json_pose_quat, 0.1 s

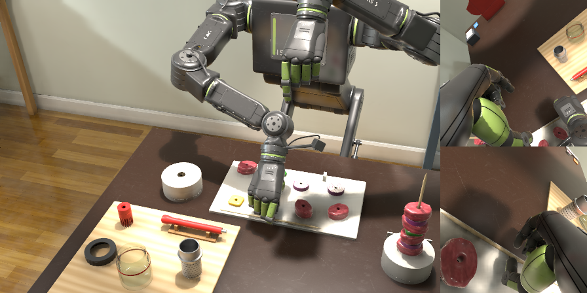R 565 77 16, 7 2 -100, 99 7 7, 7, tips 17 31 106, 18 63 108, 6 43 74, -10 40 66, -21 39 60. L 525 108 360, 0 0 -100, -100 0 0, 45, tips 15 -5 124, 15 -87 125, 6 -43 74, -10 -40 66, -21 -39 59. Base. Camera 1466 360 917, -74 -34 -59, -38 92 -5
{"right": {"position": [0.565, 0.077, 0.016], "rotation": [0.021, 0.680, 0.733, 0.030], "gripper": 0.007, "thumb": [0.017, 0.031, 0.106], "index": [0.018, 0.063, 0.108], "middle": [0.006, 0.043, 0.074], "ring": [-0.010, 0.040, 0.066], "little": [-0.021, 0.039, 0.060]}, "left": {"position": [0.525, 0.108, 0.360], "rotation": [0.001, 0.708, -0.707, -0.001], "gripper": 0.045, "thumb": [0.015, -0.005, 0.124], "index": [0.015, -0.087, 0.125], "middle": [0.006, -0.043, 0.074], "ring": [-0.010, -0.040, 0.066], "little": [-0.021, -0.039, 0.059]}, "base": [0.000, 0.000, 0.000]}

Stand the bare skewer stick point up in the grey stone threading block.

{"right": {"position": [0.565, 0.078, 0.010], "index": [0.017, 0.063, 0.108]}, "left": {"gripper": 0.046, "thumb": [0.015, -0.004, 0.124], "index": [0.015, -0.088, 0.125], "ring": [-0.010, -0.041, 0.066]}}
